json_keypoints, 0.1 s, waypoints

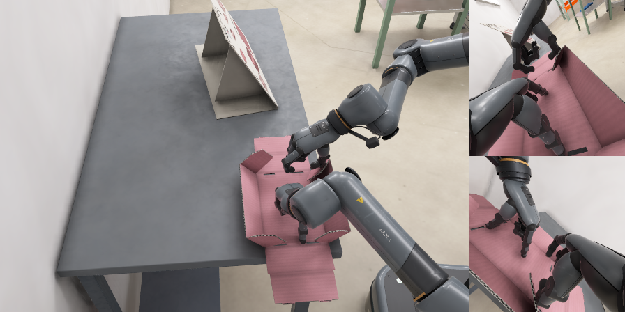R 557 -42 54, 20 6 -98, 93 31 21, 29, tips 17 15 108, 27 77 109, 6 44 75, -13 40 66. L 570 76 14, 2 -2 -100, -34 94 -2, 69, tips 16 12 121, 29 -103 125, 6 -44 74, -13 -40 66. Base. Camera 628 674 845, 9 -68 -72, -99 -10 -3
{"right": {"points": [533.6, -48.8, 171.9, 534.7, -49.6, 49.4, 580.0, -34.5, 59.5], "thumb": [17.2, 15.2, 107.8], "index": [26.8, 77.4, 108.7], "middle": [5.6, 43.7, 74.8], "ring": [-13.1, 40.5, 66.4]}, "left": {"points": [568.4, 78.4, 134.2, 555.4, 118.1, 13.2, 585.3, 34.3, 15.2], "thumb": [15.9, 12.4, 121.3], "index": [28.7, -102.7, 124.6], "middle": [5.6, -43.6, 74.0], "ring": [-13.1, -40.0, 66.0]}, "base": [0.0, 0.0, 0.000]}

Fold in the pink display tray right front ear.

{"right": {"points": [536.2, -48.5, 170.0, 536.7, -49.3, 47.5, 582.5, -34.1, 57.5], "thumb": [18.2, 15.2, 107.8], "index": [27.0, 76.5, 108.8], "middle": [5.6, 43.7, 74.6], "ring": [-13.2, 40.5, 67.2]}, "left": {"points": [568.5, 81.0, 121.7, 555.0, 117.9, 0.6, 584.7, 38.4, 2.8], "thumb": [17.2, 7.9, 123.6], "index": [28.6, -102.1, 125.1], "middle": [5.6, -43.6, 73.2], "ring": [-13.2, -40.9, 65.1]}, "base": [-0.2, 0.0, 0.000]}
